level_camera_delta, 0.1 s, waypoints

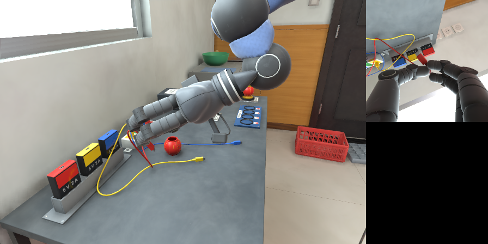R -91 208 412, -86 51 10, -34 -41 -84, 0, tips 0 -6 158, 15 9 160, -15 16 159. Base. Camera 397, -1 40 91, 100 3 0

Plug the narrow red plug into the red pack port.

R483492492500501502501t500503498i500497499m500500500 B500500501
